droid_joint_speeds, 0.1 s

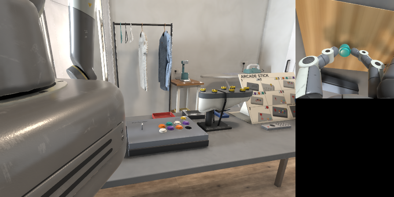R joints -21 49 15 119 -45 20 10, 427 249 40, 0 0 -100, 58 82 0, 31, tips 0 -28 176, 30 125 157, 0 26 178, -30 125 157. Torso joints 851. Base. Camera 10 -178 377, 89 37 -27, 38 -93 -2

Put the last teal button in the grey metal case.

[0.00, 0.00, 0.00, 0.00, 0.00, 0.00, 0.00, 0.91, 0.000, 0.032, -0.015, 0.000, -0.023, 0.019, 0.000, -0.048, -0.020, 0.000, -0.025, 0.024, 0.000, 0.000, 0.000, 0.00]
